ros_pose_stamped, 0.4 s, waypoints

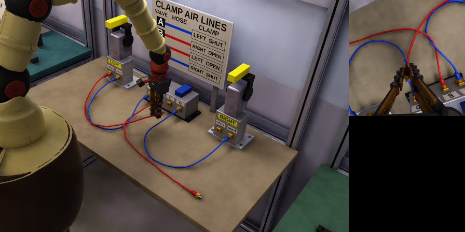R 595 -76 958, -2 1 -100, 36 93 0, 14. Base. Camera -374 -882 1901, 64 47 -60, 63 -78 5
pose: {position: {x: 0.5955, y: -0.0762, z: 0.9580}, orientation: {x: -0.184, y: -0.983, z: -0.001, w: 0.008}}
gripper: {position: 0.0145}
base: {forward: 0.0000, left: 0.0000, turn_left: 0.000}

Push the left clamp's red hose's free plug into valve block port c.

pose: {position: {x: 0.6448, y: -0.0491, z: 0.9424}, orientation: {x: -0.035, y: -0.999, z: -0.002, w: 0.014}}
gripper: {position: 0.0000}
